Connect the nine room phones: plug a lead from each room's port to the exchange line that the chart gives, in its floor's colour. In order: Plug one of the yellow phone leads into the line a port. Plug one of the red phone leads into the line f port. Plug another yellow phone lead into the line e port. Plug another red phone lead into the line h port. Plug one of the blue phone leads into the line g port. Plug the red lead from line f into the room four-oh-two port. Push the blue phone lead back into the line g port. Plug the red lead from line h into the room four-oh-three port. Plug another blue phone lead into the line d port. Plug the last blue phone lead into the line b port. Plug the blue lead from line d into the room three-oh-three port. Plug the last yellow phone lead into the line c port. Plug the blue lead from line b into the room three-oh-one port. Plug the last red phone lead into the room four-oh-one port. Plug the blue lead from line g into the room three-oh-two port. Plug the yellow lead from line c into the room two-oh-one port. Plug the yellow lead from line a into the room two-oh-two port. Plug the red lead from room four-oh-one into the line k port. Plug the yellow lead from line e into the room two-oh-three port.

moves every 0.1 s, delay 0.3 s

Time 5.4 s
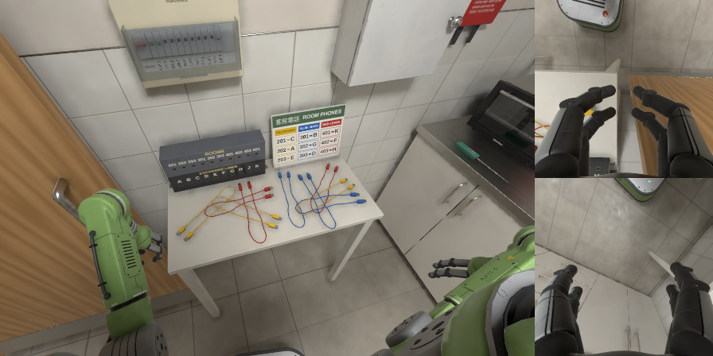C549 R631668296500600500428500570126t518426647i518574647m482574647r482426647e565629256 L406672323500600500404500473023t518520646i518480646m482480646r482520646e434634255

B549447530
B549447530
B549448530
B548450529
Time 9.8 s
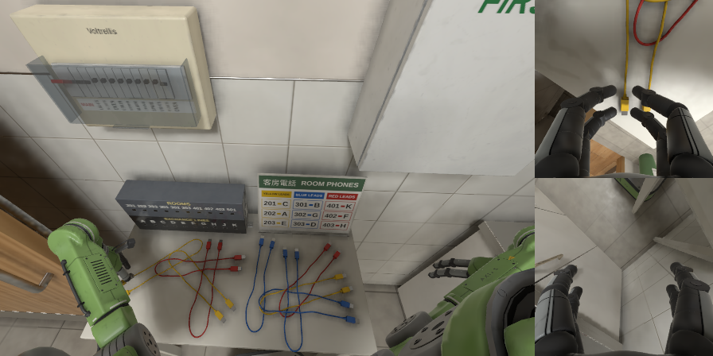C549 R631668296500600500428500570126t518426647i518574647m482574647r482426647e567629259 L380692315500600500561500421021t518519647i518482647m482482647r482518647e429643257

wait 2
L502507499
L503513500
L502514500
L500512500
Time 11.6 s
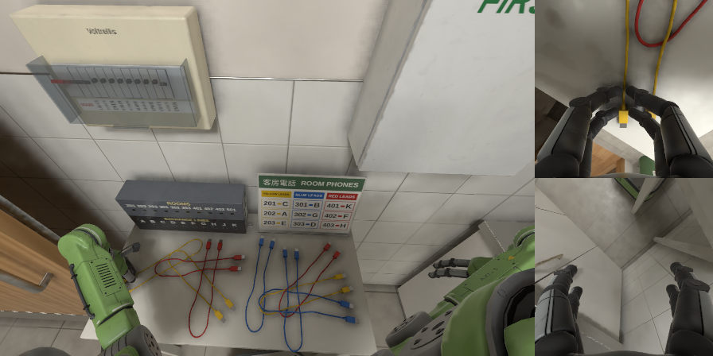C549 R631668296500600500428500570126t518426647i518574647m482574647r482426647e567629259 L381700316500600500561500420000t518507647i518492647m482485647r482515647e430644256

Lt500471481i500540469m500543470r500457470
Lm500543470r500457470
hold
hold
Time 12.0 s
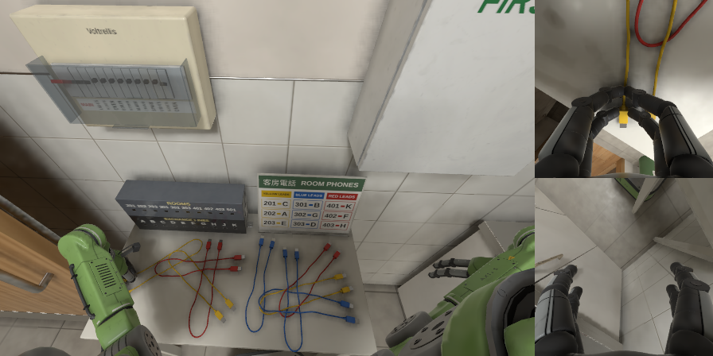C549 R631668296500600500428500570126t518426647i518574647m482574647r482426647e567629259 L381700316500600500561500420000t518504645i518495645m482487646r482512646e430644256

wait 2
L500492499i500539470
L500484500
L501479504500501501500
L501479508499503501500
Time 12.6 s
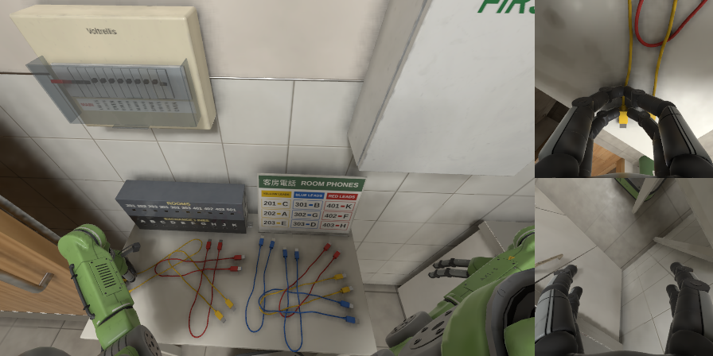C549 R631668296500600500428500570126t518426647i518574647m482574647r482426647e567629259 L381699316500600500561500420000t518504645i518495645m482488646r482512646e430644256

L502484514499511500500
L503491517500520500500
L503495515500527500500
L504497512500532500500
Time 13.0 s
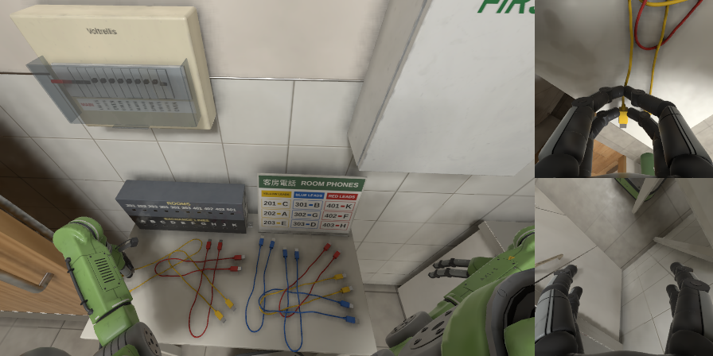C549 R631668296500600500428500570126t518426647i518574647m482574647r482426647e567629259 L381691318499600499557500418000t518504645i518495645m482488646r482512646e428642260

L503497510500535500500
L502498508500536500500
L501498508500536500500
L500499508501537500500
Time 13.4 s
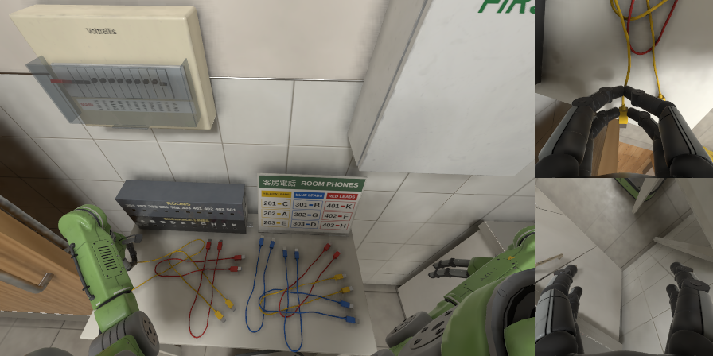C549 R631668296500600500428500570126t518426647i518574647m482574647r482426647e567629259 L383689325499600500518500402000t518504645i518495645m482488646r482512646e427640263

L499499508501537501500
L498500507500537501500
L498500508500538500500
L497500509501537500500
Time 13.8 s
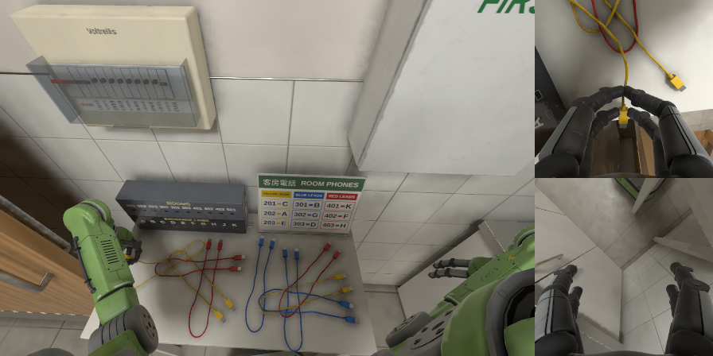C549 R631668296500600500428500570126t518426647i518574647m482574647r482426647e567629259 L383689329498600501464500407000t518504645i518495645m482488646r482512646e427639265

L496500510501536500500
L496500510501536501500
L496501512501536501500
L496502514501534500500
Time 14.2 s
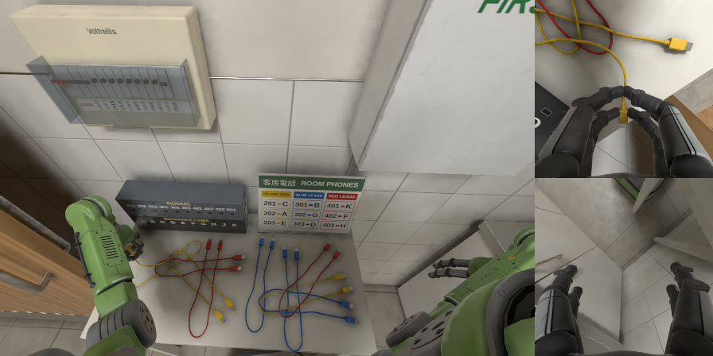C549 R631668296500600500428500570126t518426647i518574647m482574647r482426647e567629259 L382689333499600502420500440000t518504645i518495645m482488646r482512646e425637268

L498503518501529500500
L498503520501523500500
L499504516501514500500t500473482
L500503510
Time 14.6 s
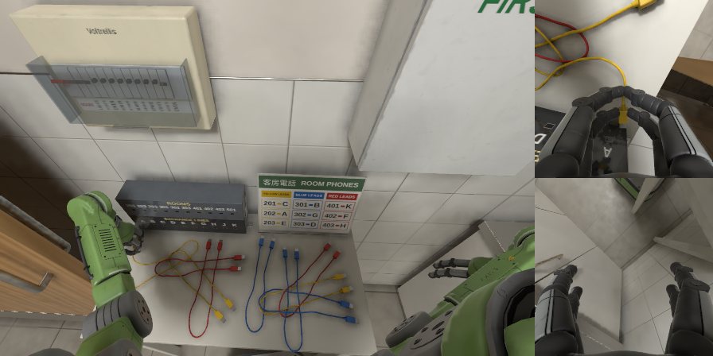C549 R631668296500600500428500570126t518426647i518574647m482574647r482426647e567629259 L381690340500600503400500492000t518504645i518495645m482488646r482512646e422634274

L500502504501501501500
hold
L500499499
L500499499500500500500
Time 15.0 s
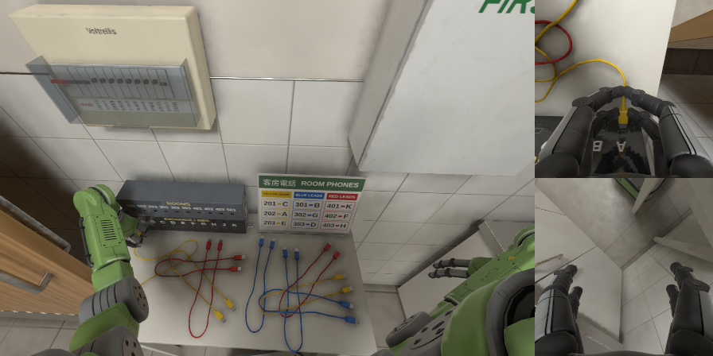C549 R631668296500600500428500570126t518426647i518574647m482574647r482426647e567629259 L381692345501600504400500505000t518504645i518495645m482488646r482512646e421631277

hold
hold
hold
hold
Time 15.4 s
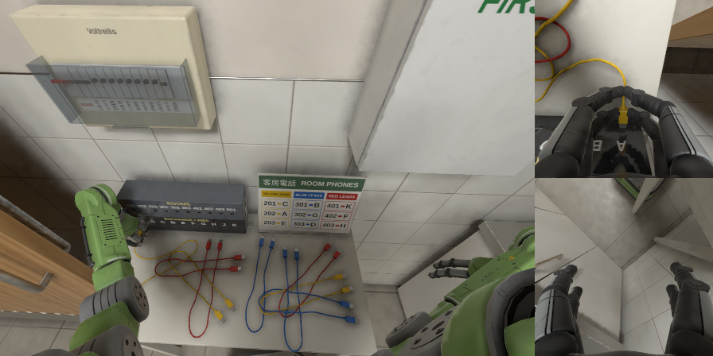C549 R631668296500600500428500570126t518426647i518574647m482574647r482426647e567629259 L381692346500600504400500505000t518504645i518495645m482488646r482512646e421631278

L500499499
L501498501
L502498504
L502499505499500500500
L502500505
L501499505
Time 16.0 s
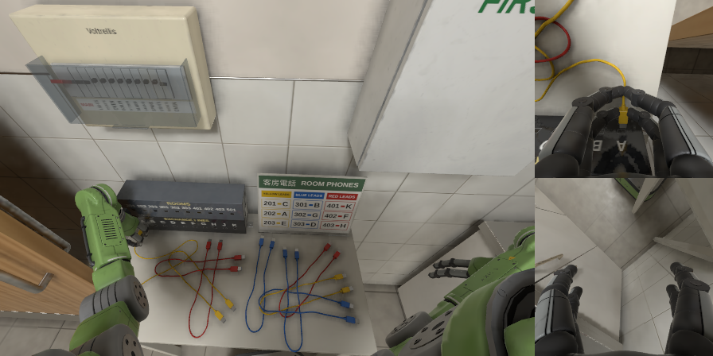C549 R631668296500600500428500570126t518426647i518574647m482574647r482426647e567629259 L381692346500600504400500505000t518504645i518495645m482488646r482512646e421631278

L500499504
L500499504
L500499504
L500498505
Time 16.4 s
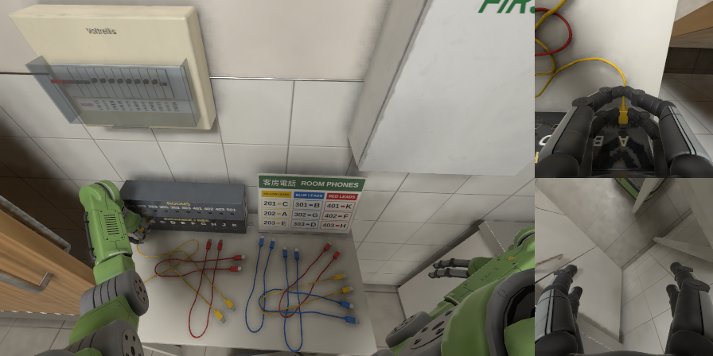C549 R631668296500600500428500570126t518426647i518574647m482574647r482426647e567629259 L381692349500600503400500505000t518504645i518495645m482488646r482512646e420629280

L500499507
L500499508
L500499508
L500498509
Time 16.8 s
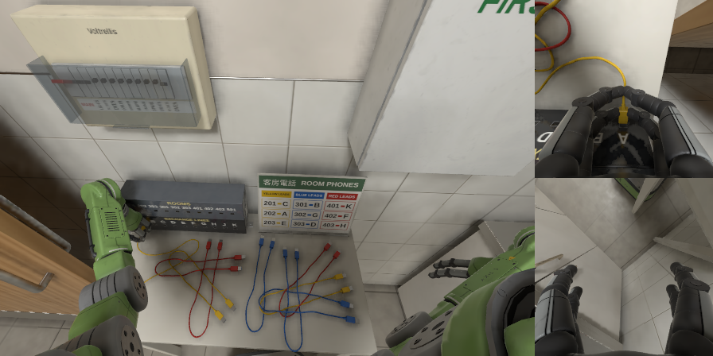C549 R631668296500600500428500570126t518426647i518574647m482574647r482426647e567629260 L382692351500600503400500505000t518504645i518495645m482488646r482512646e420628283

L500498510
L501499507
L501498505
L500498503
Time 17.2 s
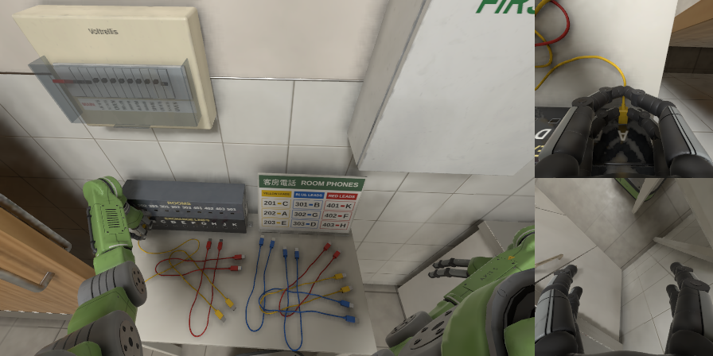C549 R631668296500600500428500570126t518426647i518574647m482574647r482426647e567629260 L381692353500600502400500505000t518504645i518495645m482488646r482512646e419627285

L500499501
L500499499
L500498498
hold
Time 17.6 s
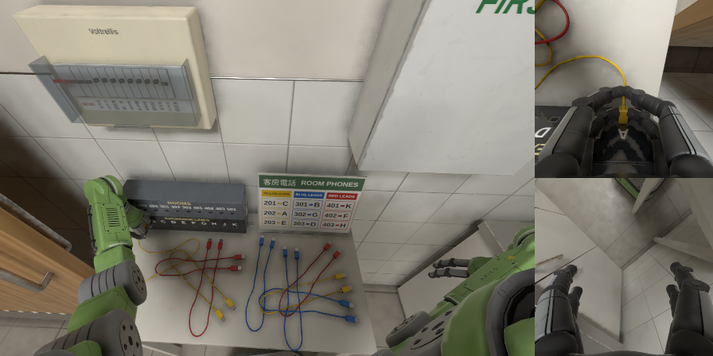C549 R631668296500600500428500570126t518426647i518574647m482574647r482426647e567629260 L382692353500600502400500505000t518504645i518495645m482488646r482512646e420627285

L501499498
hold
hold
Lt500476483i500536473m500540473r500461473
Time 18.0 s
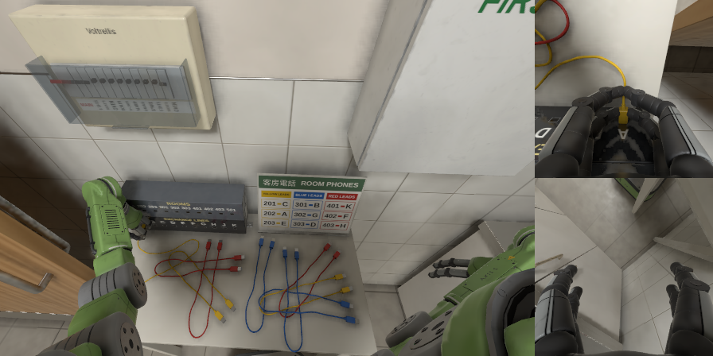C549 R631668296500600500428500570126t518426647i518574647m482574647r482426647e567629259 L381692352500600503400500505000t518504645i518495645m482488646r482512646e420628283

Lt500489492i500521487m500525486r500475486
Lt500506500i500497499m500504498r500496498
Lt500513502i500487502m500494501r500506501
Lt500513502i500484502m500493500r500506500
Lt500509501i500489502m500493500r500506500
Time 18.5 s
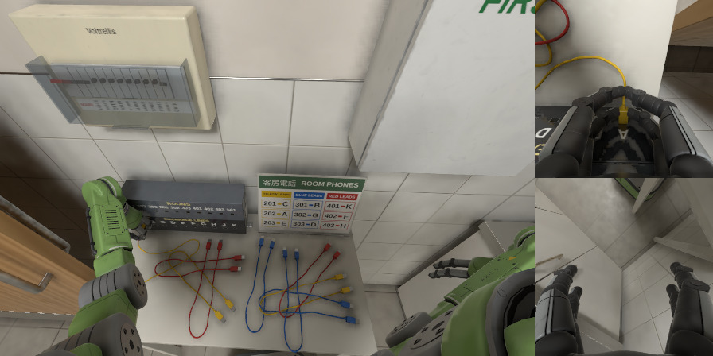C549 R631668296500600500428500570126t518426647i518574647m482574647r482426647e567629259 L382692352500600503400500505000t518507644i518495645m482487646r482513646e420628282

Lt500503500m500497500r500503500
Lr500501500
L500496499m500501500r500499500
L500489498
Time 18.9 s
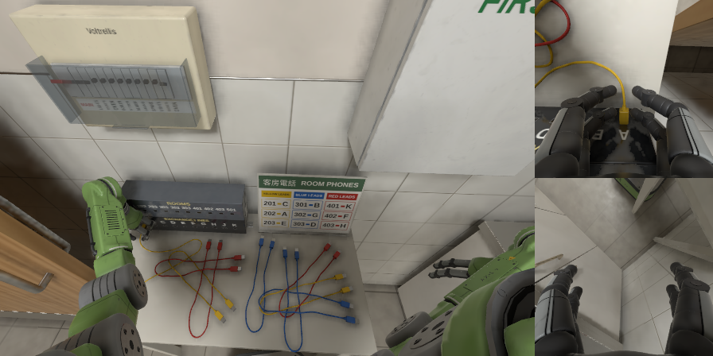C549 R631668296500600500428500570126t518426647i518574647m482574647r482426647e567629259 L382692352500600503400500505021t518519646i518481647m482480646r482519646e420628283

L502487491
L505490479
L511497466499503500500
L517501458499508500500
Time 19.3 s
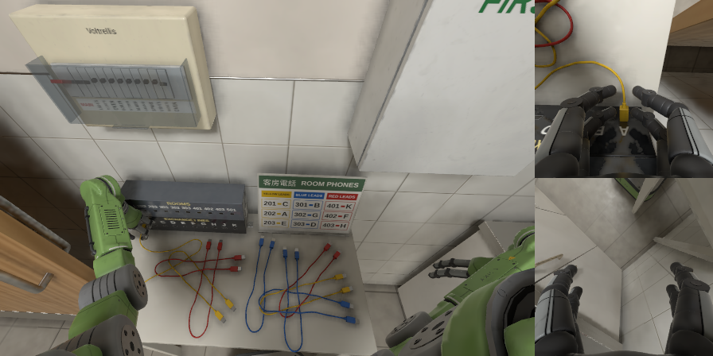C549 R631668296500600500428500570126t518426647i518574647m482574647r482426647e567629259 L382688350500600503400500505022t518519646i518481647m482481646r482519646e420629281

L523501455499514499500
L530498456499521499500
L535496460499526500500
L539496466499530500500
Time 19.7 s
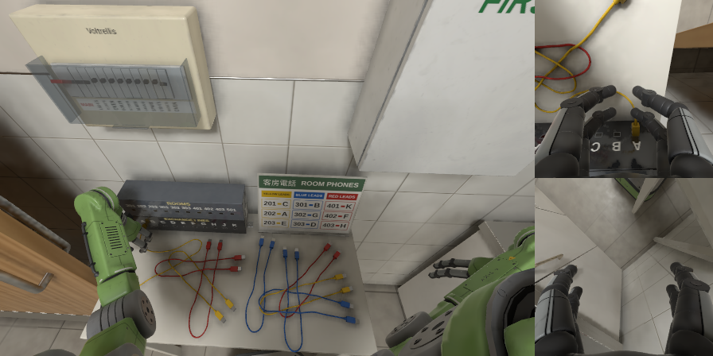C549 R631668296500600500428500570126t518426647i518574647m482574647r482426647e567629259 L389688334500600503401500517022t518519646i518481647m482481646r482518646e428637267

L543497471498533500500
L545498477498535500500
L547500482499535499500
L549501487499534499500
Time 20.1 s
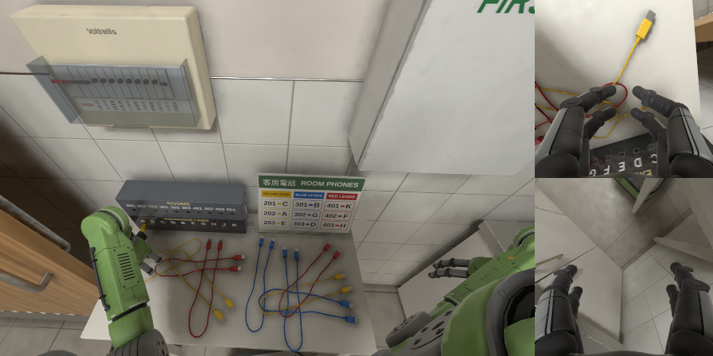C549 R631668296500600500428500570126t518426647i518574647m482574647r482426647e567629259 L408686318500600502421499561022t518519646i518481647m482481646r482518646e439640251

L550503491499533499500
L549504496499530499500
L548504499500527499500
L547505503500524500500
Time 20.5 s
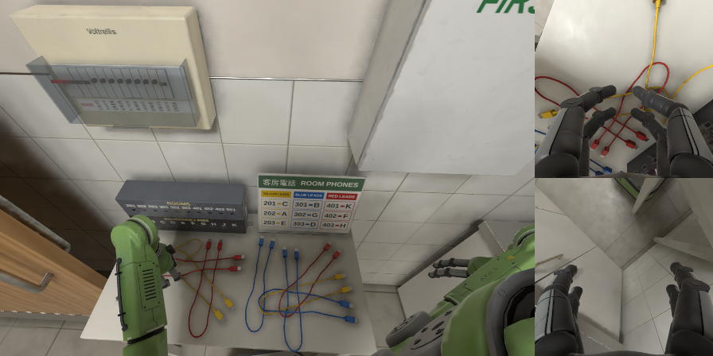C549 R631668296500600500428500570126t518426647i518574647m482574647r482426647e567629260 L426686314500600501455500589022t518519646i518481647m482481646r482518646e445640241

L545506507500521500500
L544506511500516499500
L539506514500510499500
L531507516500505499500
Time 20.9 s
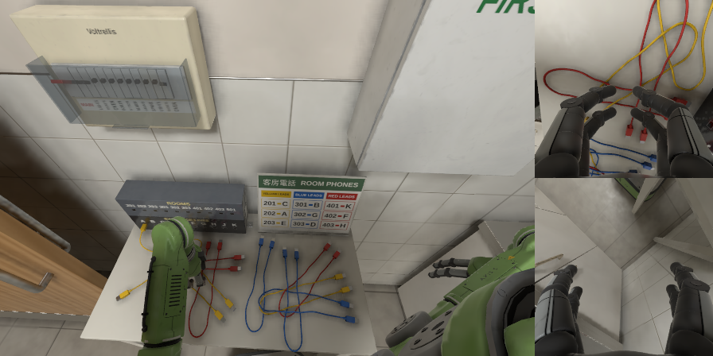C549 R631668296500600500428500570126t518426647i518574647m482574647r482426647e567629260 L446688315499600500490500599022t518519646i518481647m482481646r482518646e446640239

L522506516
L513506513
L506505508
hold
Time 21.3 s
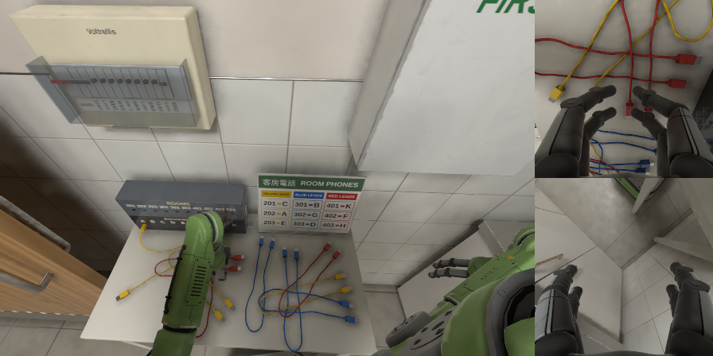C549 R631668296500600500428500570126t518426647i518574647m482574647r482426647e567629259 L460691321500600499499501600022t518519646i518481647m482481646r482518646e448641247

L499500499501500500500
hold
hold
hold
